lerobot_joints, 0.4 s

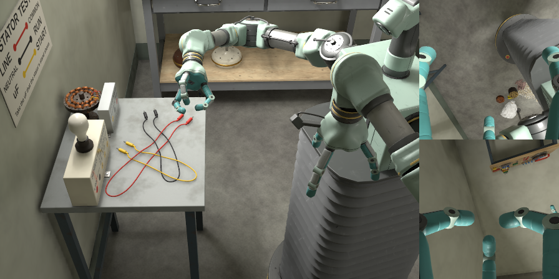R joints 54 65 -42 107 -68 58 73, 509 -200 302, 32 90 -29, -59 43 69, 33, tips 0 -29 134, 19 11 133, -19 11 133. L joints 130 49 -80 118 -101 143 -66, 307 228 426, 0 0 -100, 0 -100 0, 142, tips 0 82 147, 71 -41 147, -71 -41 147. Torso joints 351. Base. Camera 737 810 1160, -20 -70 -69, -96 29 -2
{"right_j1.pos": 54.5, "right_j2.pos": 64.8, "right_j3.pos": -42.4, "right_j4.pos": 107.0, "right_j5.pos": -67.7, "right_j6.pos": 58.0, "right_j7.pos": 72.7, "right_grip.pos": 24, "right_thumb_x.pos": 0.0, "right_thumb_y.pos": -29.1, "right_thumb_z.pos": 133.8, "right_index_x.pos": 19.5, "right_index_y.pos": 11.4, "right_index_z.pos": 132.9, "right_middle_x.pos": -19.5, "right_middle_y.pos": 11.4, "right_middle_z.pos": 132.9, "left_j1.pos": 130.3, "left_j2.pos": 49.4, "left_j3.pos": -79.9, "left_j4.pos": 118.0, "left_j5.pos": -101.1, "left_j6.pos": 142.6, "left_j7.pos": -66.4, "left_grip.pos": 100, "left_thumb_x.pos": 0.0, "left_thumb_y.pos": 82.0, "left_thumb_z.pos": 146.6, "left_index_x.pos": 71.1, "left_index_y.pos": -41.1, "left_index_z.pos": 146.5, "left_middle_x.pos": -71.1, "left_middle_y.pos": -41.0, "left_middle_z.pos": 146.5, "t1.pos": 350.9, "forward.pos": 0.0, "left.pos": 0.0, "turn_left.pos": 0.0}

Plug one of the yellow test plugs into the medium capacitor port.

{"right_j1.pos": 38.2, "right_j2.pos": 68.9, "right_j3.pos": -42.6, "right_j4.pos": 109.9, "right_j5.pos": -73.6, "right_j6.pos": 18.9, "right_j7.pos": 78.9, "right_grip.pos": 18, "right_thumb_x.pos": 0.0, "right_thumb_y.pos": -20.9, "right_thumb_z.pos": 132.7, "right_index_x.pos": 17.2, "right_index_y.pos": 10.0, "right_index_z.pos": 132.9, "right_middle_x.pos": -17.2, "right_middle_y.pos": 10.1, "right_middle_z.pos": 132.9, "left_j1.pos": 130.3, "left_j2.pos": 49.4, "left_j3.pos": -80.0, "left_j4.pos": 118.0, "left_j5.pos": -101.2, "left_j6.pos": 142.6, "left_j7.pos": -66.5, "left_grip.pos": 100, "left_thumb_x.pos": 0.0, "left_thumb_y.pos": 82.0, "left_thumb_z.pos": 146.6, "left_index_x.pos": 71.1, "left_index_y.pos": -41.1, "left_index_z.pos": 146.5, "left_middle_x.pos": -71.1, "left_middle_y.pos": -41.0, "left_middle_z.pos": 146.5, "t1.pos": 350.9, "forward.pos": 0.0, "left.pos": 0.1, "turn_left.pos": 0.0}
